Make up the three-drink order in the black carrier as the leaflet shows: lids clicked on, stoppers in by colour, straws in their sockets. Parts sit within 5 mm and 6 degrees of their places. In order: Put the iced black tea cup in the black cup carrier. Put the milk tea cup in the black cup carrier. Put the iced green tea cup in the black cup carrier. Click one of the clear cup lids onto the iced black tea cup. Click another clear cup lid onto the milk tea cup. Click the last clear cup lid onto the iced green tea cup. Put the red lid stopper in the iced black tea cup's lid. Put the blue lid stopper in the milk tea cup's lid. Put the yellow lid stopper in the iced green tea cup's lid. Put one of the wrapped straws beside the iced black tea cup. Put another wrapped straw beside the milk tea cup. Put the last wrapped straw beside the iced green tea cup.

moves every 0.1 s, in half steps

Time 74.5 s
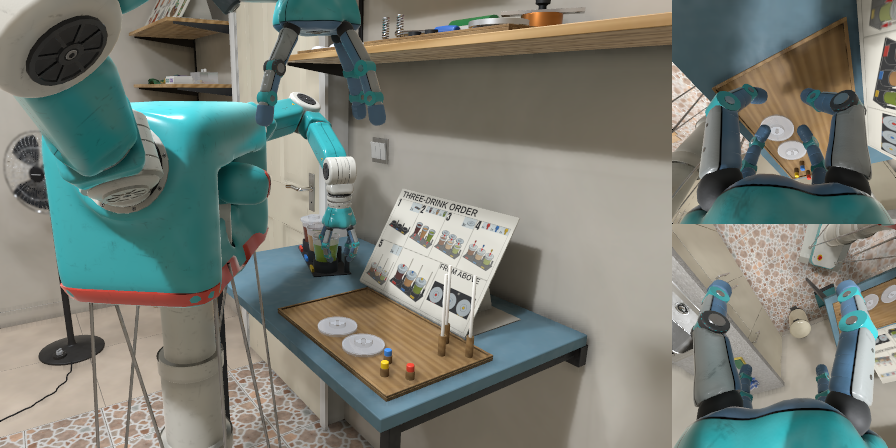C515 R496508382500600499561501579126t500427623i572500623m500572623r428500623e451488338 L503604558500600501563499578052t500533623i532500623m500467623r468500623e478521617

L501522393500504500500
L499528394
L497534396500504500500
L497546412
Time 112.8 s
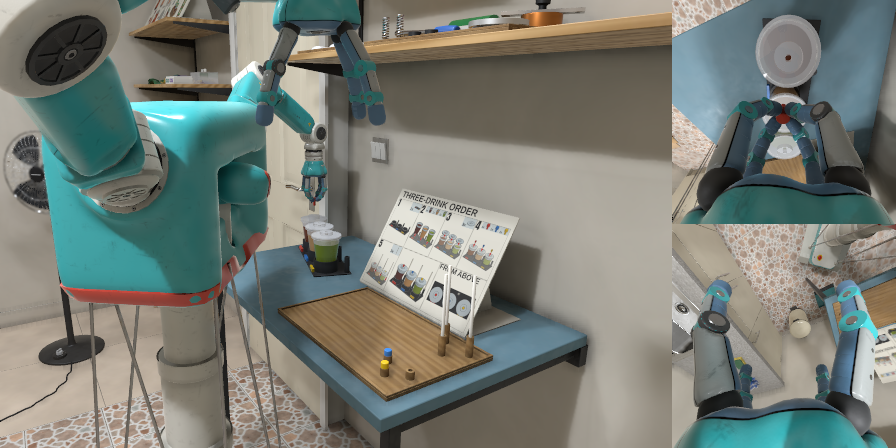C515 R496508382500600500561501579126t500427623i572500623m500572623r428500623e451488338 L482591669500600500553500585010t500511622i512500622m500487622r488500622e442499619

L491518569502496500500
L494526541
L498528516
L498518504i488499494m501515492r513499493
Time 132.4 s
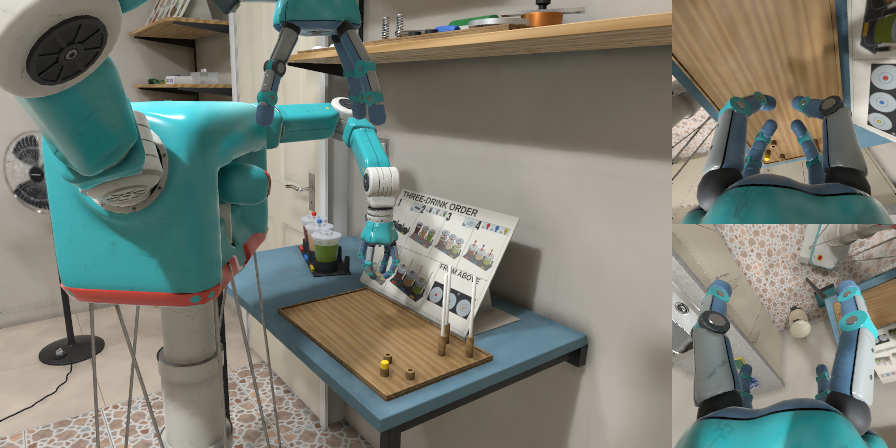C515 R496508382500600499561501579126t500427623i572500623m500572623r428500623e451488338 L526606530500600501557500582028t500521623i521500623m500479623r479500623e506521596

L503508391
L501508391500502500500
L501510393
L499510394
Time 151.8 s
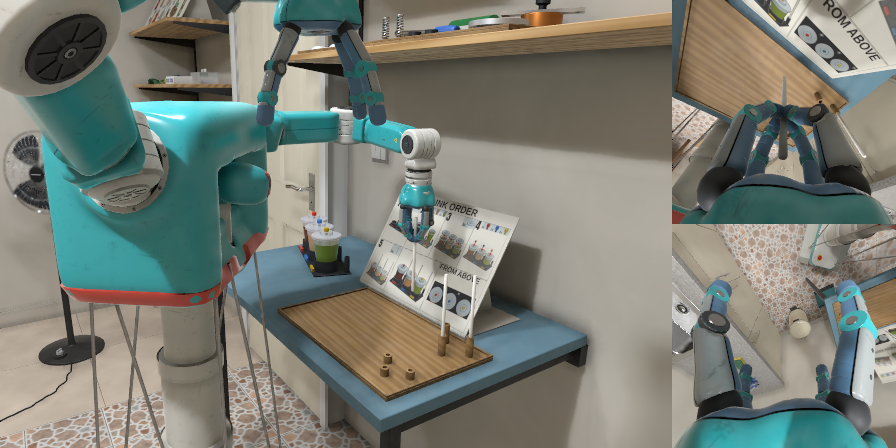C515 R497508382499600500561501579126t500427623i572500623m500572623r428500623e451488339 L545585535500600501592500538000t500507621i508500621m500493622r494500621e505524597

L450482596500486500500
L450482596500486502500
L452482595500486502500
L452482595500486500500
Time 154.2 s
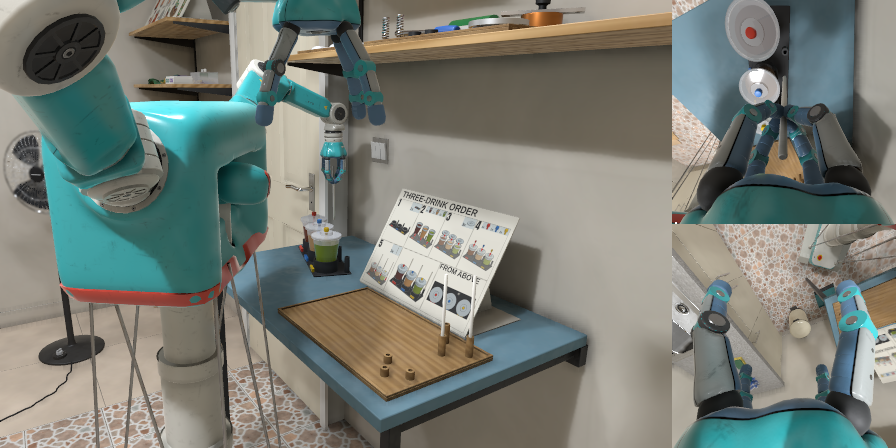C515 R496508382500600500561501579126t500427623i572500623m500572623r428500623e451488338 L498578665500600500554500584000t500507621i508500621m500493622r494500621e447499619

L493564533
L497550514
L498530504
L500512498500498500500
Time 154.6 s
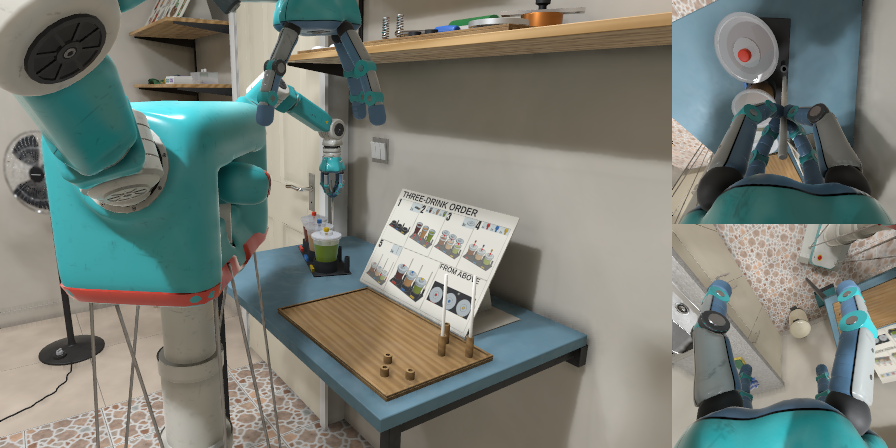C515 R496508382500600500561501579126t500427623i572500623m500572623r428500623e451488338 L497589669500600500552500585000t500507621i508500621m500493622r494500621e452504620

L498500498
hold
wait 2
Lr534500468
hold
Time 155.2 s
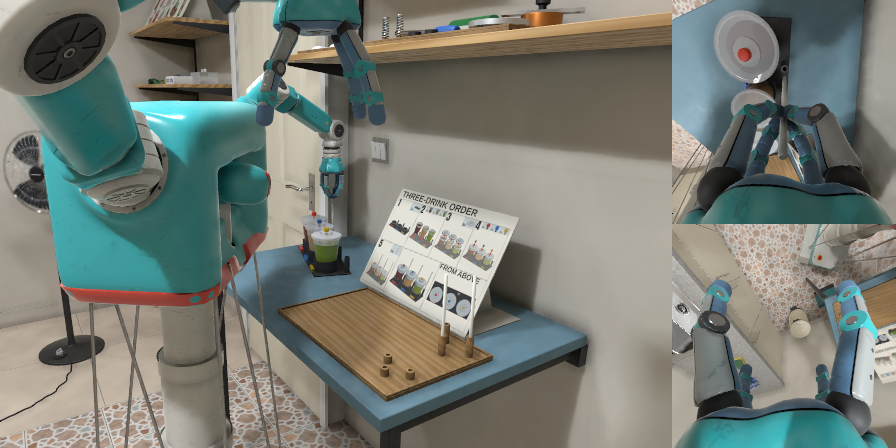C515 R496508382500600500561501579126t500427623i572500623m500572623r428500623e451488339 L497589669500600500552500586000t500507621i508500621m500493622r494500621e452504620

hold
hold
L497506510
L496512519
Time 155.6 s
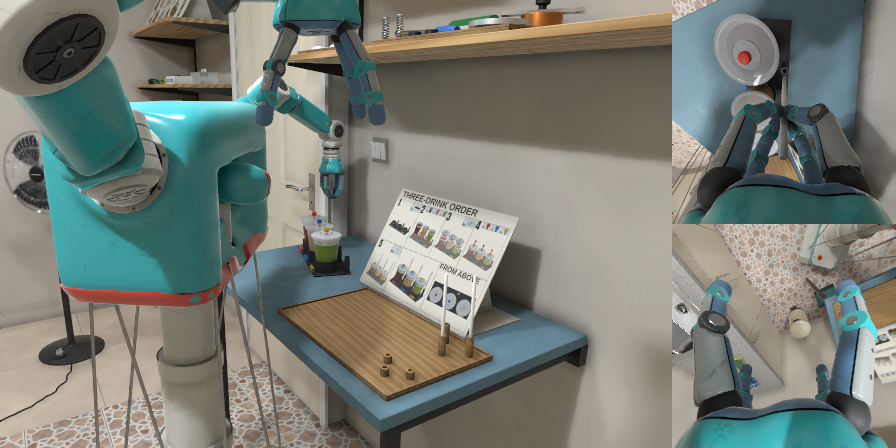C515 R496508382500600500561501579126t500427623i572500623m500572623r428500623e451488339 L497590670500600500552500586000t500507621i507500621m500493622r494500621e453505620

L495518515
L497520506
L500518500
L500512500
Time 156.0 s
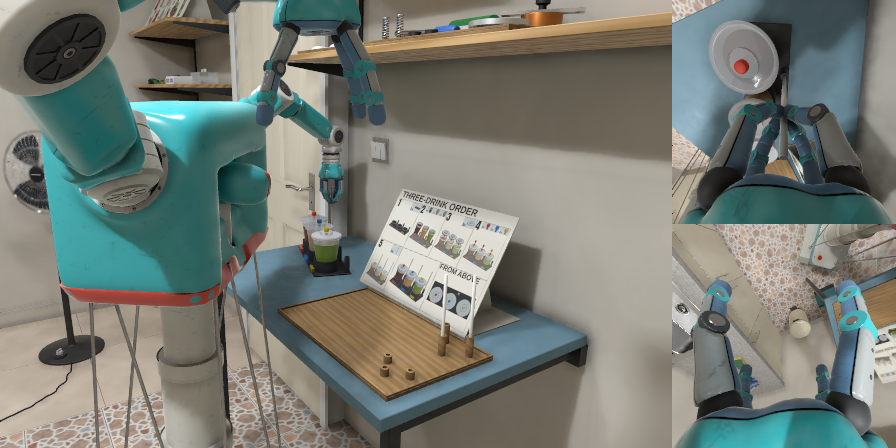C515 R496508382500600500561501579126t500427623i572500623m500572623r428500623e451488339 L497595671500600500552500586000t500507621i507500621m500493622r494500621e455508621

L498506502
hold
hold
hold
L502512498
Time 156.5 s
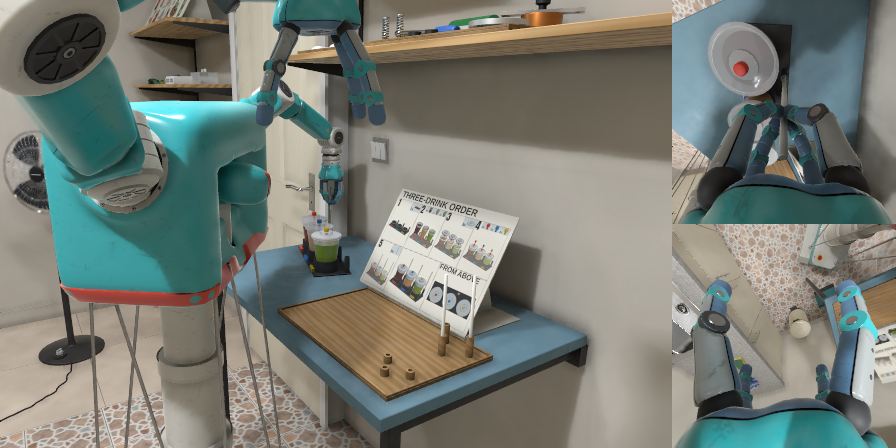C515 R496508382500600500561501579126t500427623i572500623m500572623r428500623e451488339 L497595672500600500552500586000t500507621i507500621m500493622r494500621e455508621

L502530500
L502540502
L502542502
L500534500
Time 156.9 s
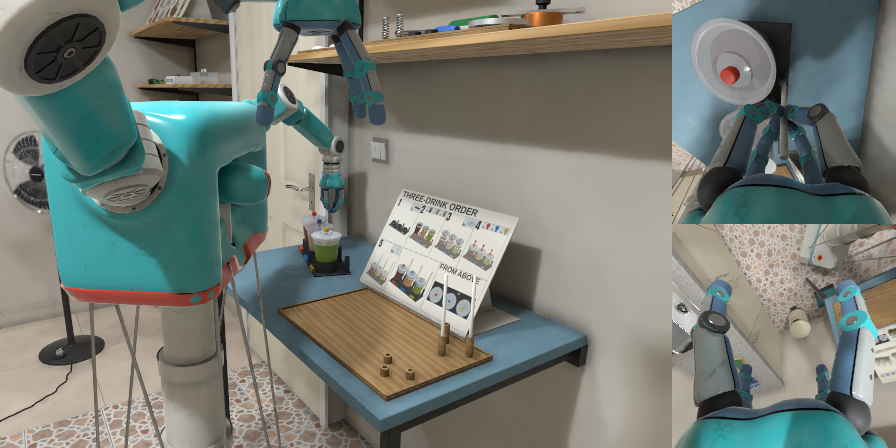C515 R496508382500600500561501579126t500427623i572500623m500572623r428500623e451488339 L497604672500600500552500586000t500507621i507500621m500493622r494500621e459513621

L498524500
L498510502
L500502500
hold
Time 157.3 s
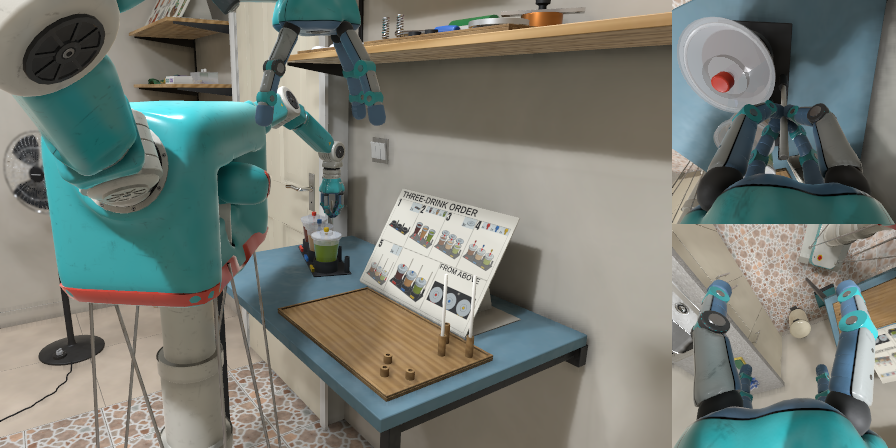C515 R496508382500600500561501579126t500427623i572500623m500572623r428500623e451488339 L497607672500600500552500586000t500507621i507500621m500494622r494500621e460515622

hold
Lt500485490i479499485m500521485r520499486
L500498500t500501500i499500500m500501500r501500500
Lt500501500i501500500m500499500r499500500
L498496500t500502500i502500500m500498500r498500500
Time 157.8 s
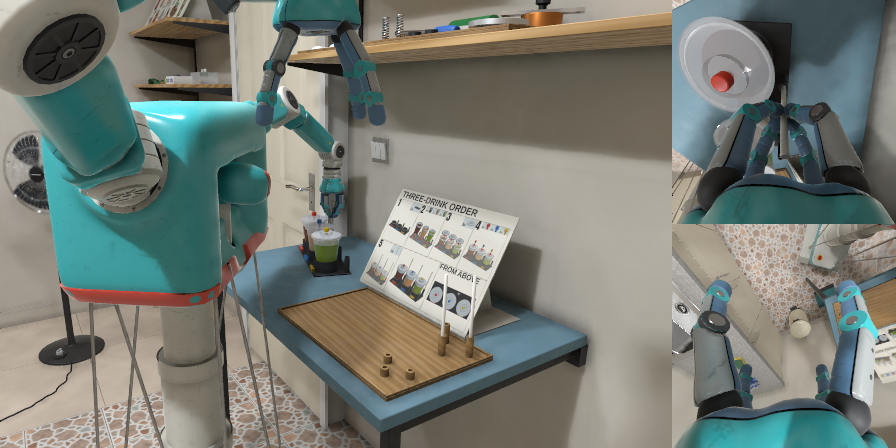C515 R496508382500600500561501579126t500427623i572500623m500572623r428500623e451488339 L497607672500600500552500586005t500509622i509500622m500491622r491500622e460515622

Lt500503499i503500499m500497499r497500499
L500494500t500507500i507500500m500492500r492500500
L500478498t500507501i508500501m500492501r491500501
L500460498i506500501r493500501
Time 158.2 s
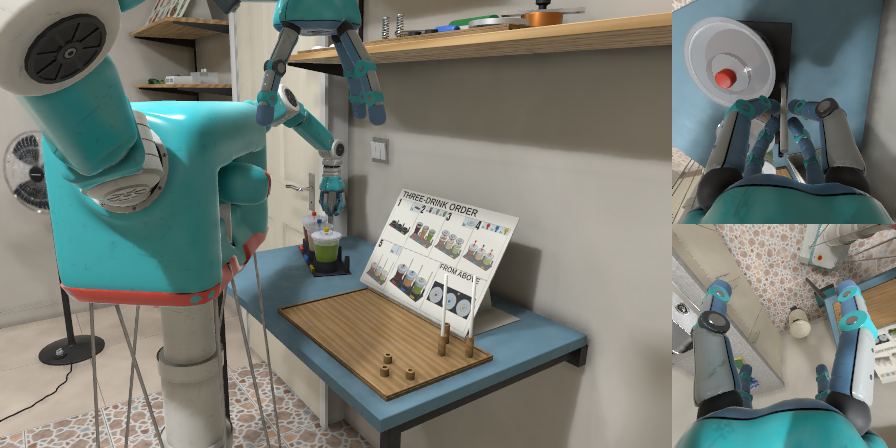C515 R496508382500600500561501579126t500427623i572500623m500572623r428500623e451488339 L497604672500600500552500586018t500516622i516500622m500485623r484500622e459514622

L498440500i503500501
L498426498
L501430492t500501500m500499500
L508442479m500499500
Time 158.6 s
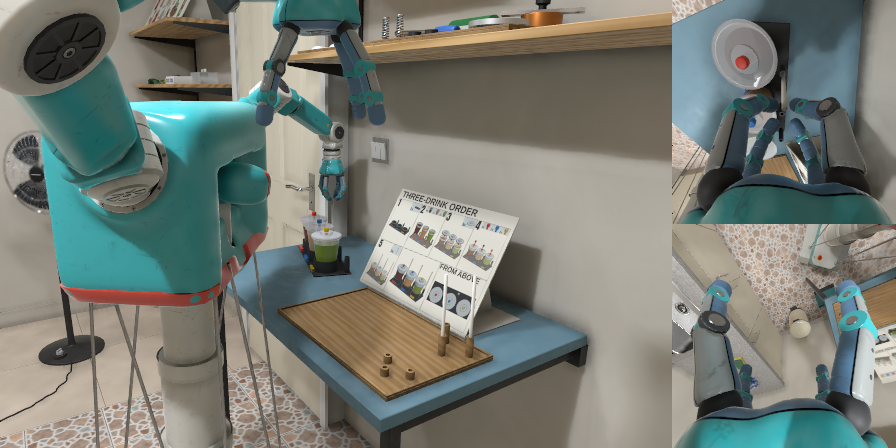C515 R496508382500600500561501579126t500427623i572500623m500572623r428500623e451488339 L498590670500600500552500586022t500518623i518500623m500483623r482500623e454506621

L523454451498502500500
L537464426
L545472407
L550478396500502502500e481488496
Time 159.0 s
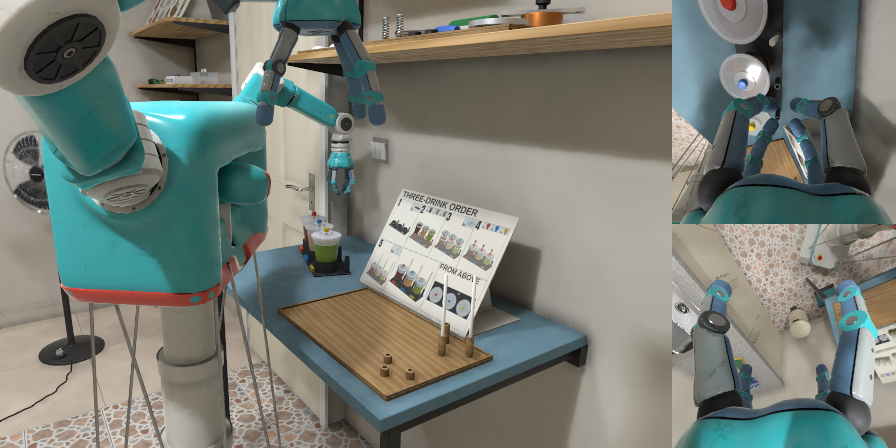C515 R496508382500600499561501579126t500427623i572500623m500572623r428500623e451488339 L506583654500600500553500585023t500518623i518500623m500482623r482500623e449500619

L551482390
L551486388
L547492389
L549492388498502500500
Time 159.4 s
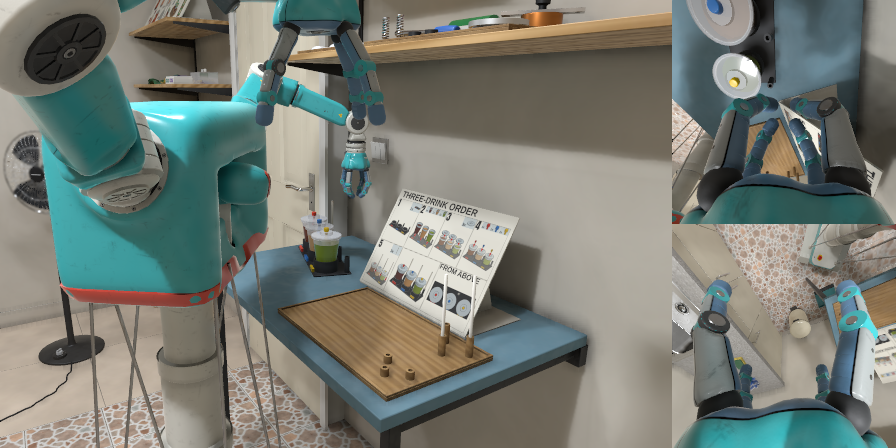C515 R496508382500600500561501579126t500427623i572500623m500572623r428500623e451488339 L517580629500600501554499584023t500518623i518500623m500482623r482500623e449499619

L547494387
L547494387498502500500
L543494387
L543494387
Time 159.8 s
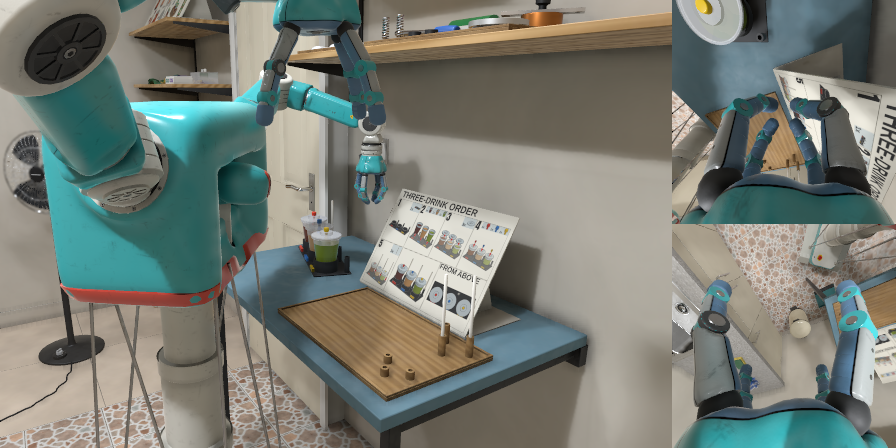C515 R496508382500600499561501579126t500427623i572500623m500572623r428500623e451488339 L527579604500600500555500584023t500518623i518500623m500482623r482500623e457503619

L542492385500502500500
L540492385
L538494385500502502500e581526482
L536494386
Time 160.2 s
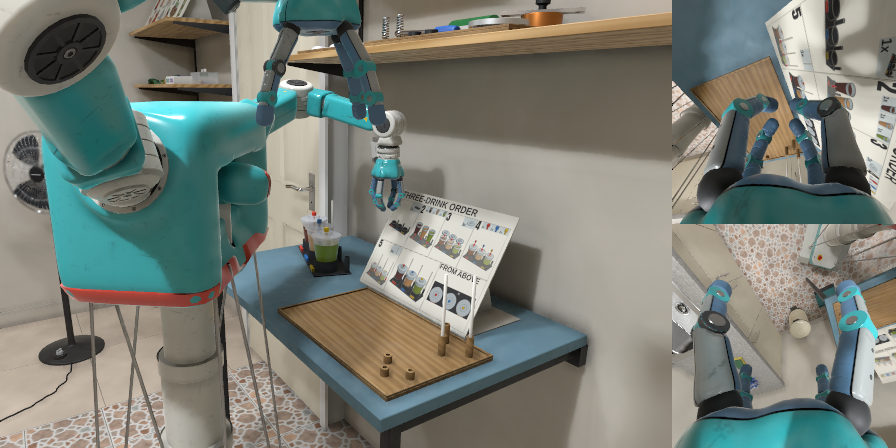C515 R496508382500600499561501579126t500427623i572500623m500572623r428500623e451488339 L535578582500600501556500583023t500518623i518500623m500482623r482500623e472509617

L536492384
L534494382498502500500
L534494384
L534492382
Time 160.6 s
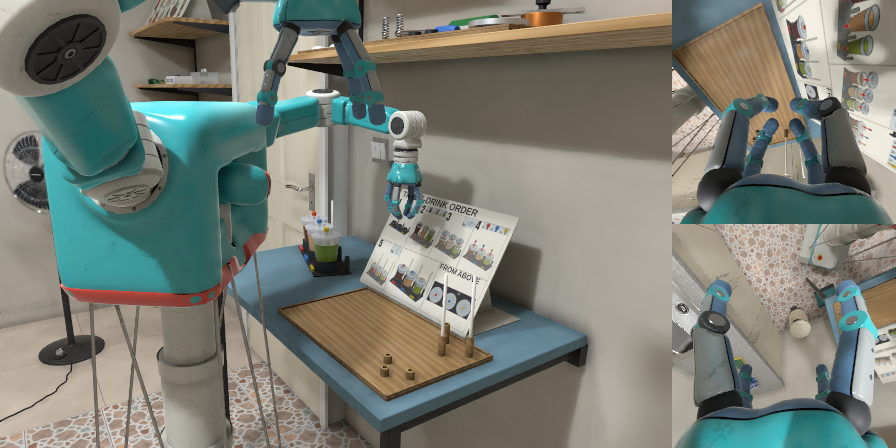C515 R496508382500600499561501579126t500427623i572500623m500572623r428500623e451488339 L543576554500600500557500582023t500518623i518500623m500482623r482500623e491514608

L532492384500502500500
L530492382e581512423
L528492382e574504416
L526492381500502498500
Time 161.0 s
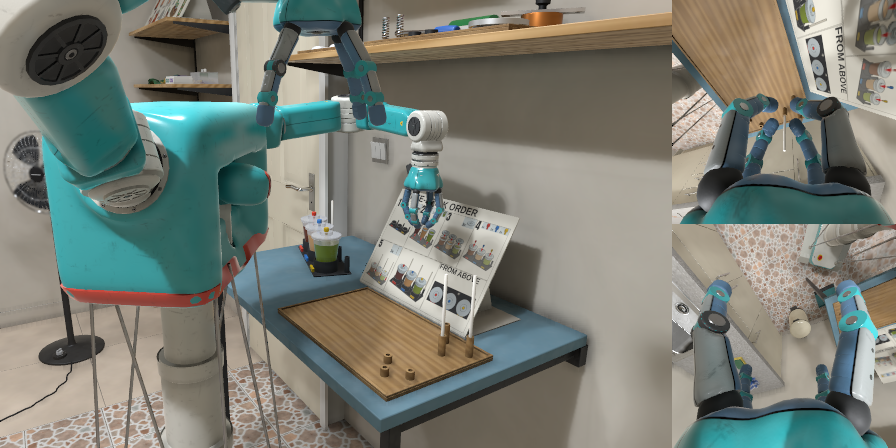C515 R496508382500600499561501579126t500427623i572500623m500572623r428500623e451488339 L550575528500600500558500582023t500518623i518500623m500482623r482500623e508517592

L524494381
L524494383498502500500
L523496389
L518498400500502500500
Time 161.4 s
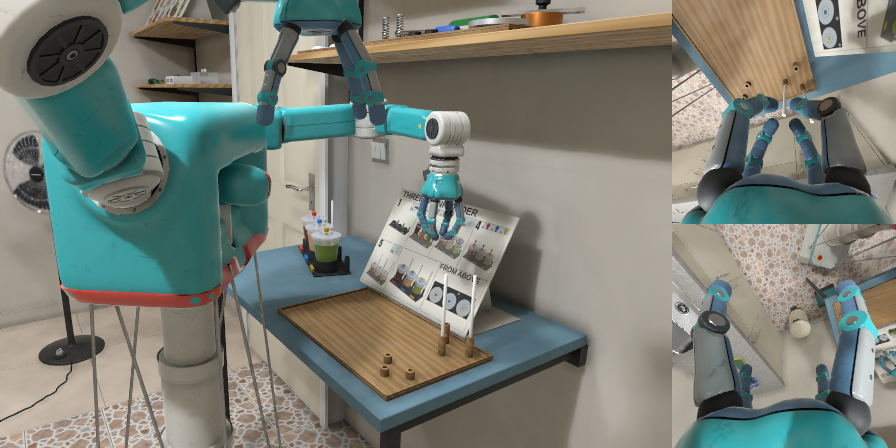C515 R497508382500600499561501579126t500427623i572500623m500572623r428500623e451488339 L555575503499600500559500581023t500518623i518500623m500482623r482500623e520519571

L512500420
L508504445
L503512474
L499520494
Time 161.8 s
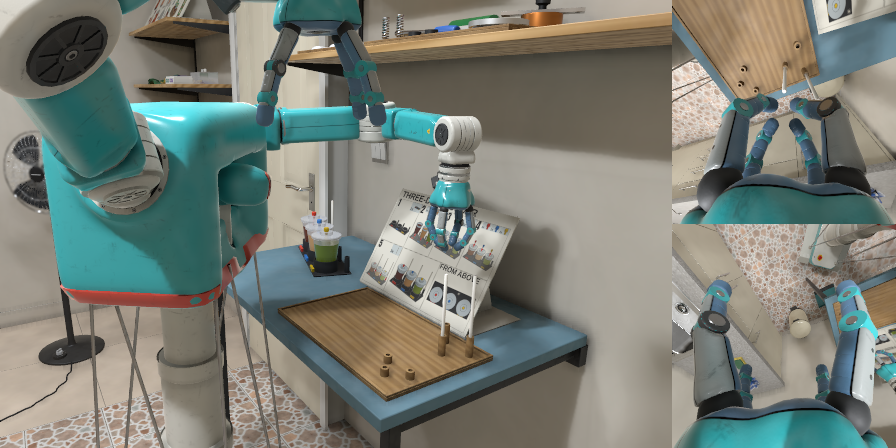C515 R496508382500600500561501579126t500427623i572500623m500572623r428500623e451488339 L557577493500600500559500581023t500518623i518500623m500482623r482500623e523520558

L498514500
L498504500
hold
hold
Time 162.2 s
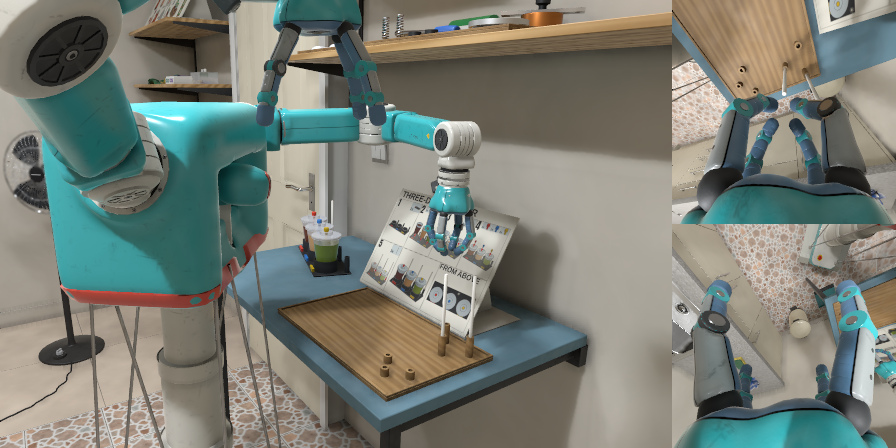C515 R496508382500600500561501579126t500427623i572500623m500572623r428500623e451488339 L557579493500600500559500581023t500518623i518500623m500482623r482500623e524522558

hold
hold
hold
L498496500
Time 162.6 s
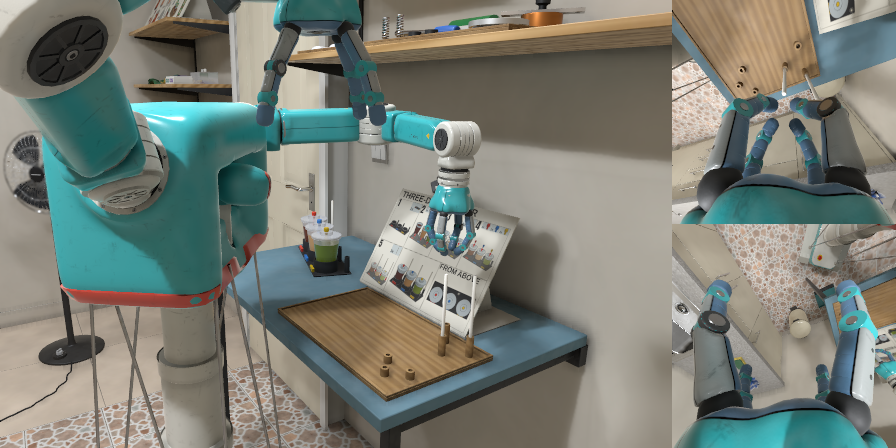C515 R497508382500600500561501579126t500427623i572500623m500572623r428500623e451488339 L557579493500600500559500581023t500518623i518500623m500482623r482500623e524522558

hold
hold
L498508500
L498524500
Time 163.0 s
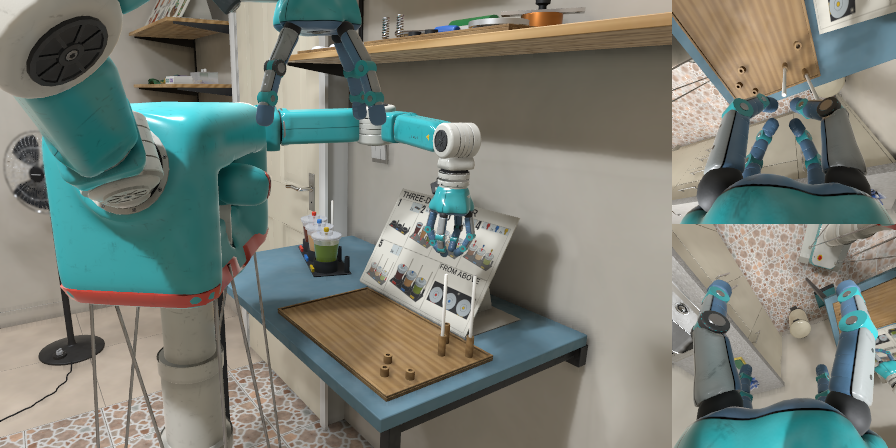C515 R496508382500600500561501579126t500427623i572500623m500572623r428500623e451488339 L557580493500600500559500581023t500518623i518500623m500482623r482500623e524522558

L498540502
L500550502
L498554502
L498554500
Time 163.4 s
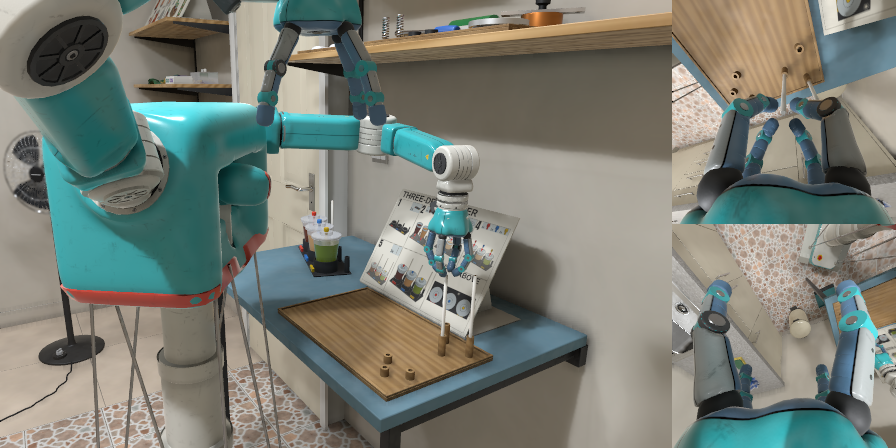C515 R497508382500600500561501579126t500427623i572500623m500572623r428500623e451488339 L557591493500600500559500581023t500518623i518500623m500482623r482500623e524528558

L498554500
L498554500
L500544500
L500530502
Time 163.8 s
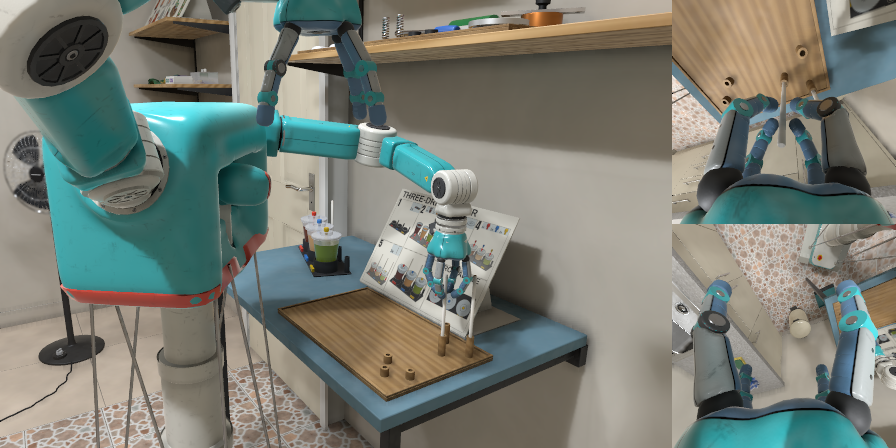C515 R497508382500600500561501579126t500427623i572500623m500572623r428500623e451488339 L557602493500600500559500580023t500518623i518500623m500482623r482500623e523534557

L498514500
hold
hold
hold
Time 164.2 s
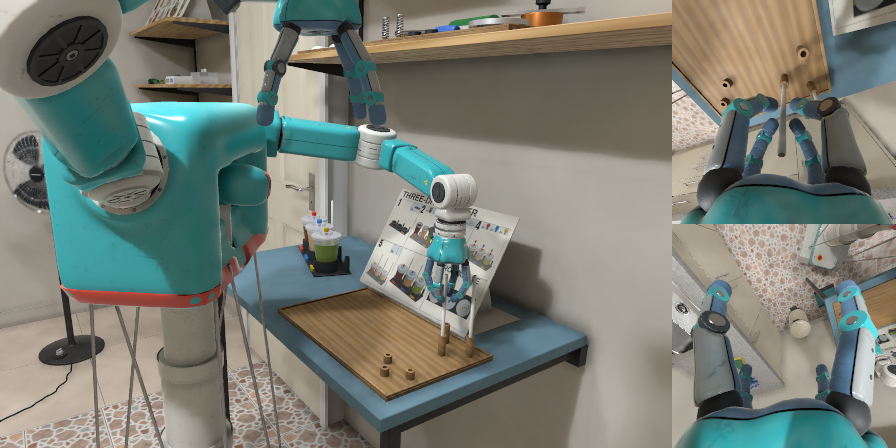C515 R496508382500600500561501579126t500427623i572500623m500572623r428500623e451488339 L557604493500600500559500580023t500518623i518500623m500482623r482500623e523535557

L500498502t500497500i497500500m500504500r503500500
Lt500496500i496500500m500505500r504500500
Lt500496500i496500500
Lt500496500i496500500m500505500r504500500
